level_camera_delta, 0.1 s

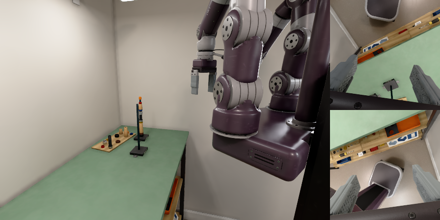R 361 143 889, -44 90 -3, 35 20 92, 94. L 160 102 723, 0 100 0, -79 0 -61, 94. Base. Camera 504, 0 25 97, 100 0 0

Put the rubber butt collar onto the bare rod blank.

R499500499500500500500 L499500500500500500500 B500524429
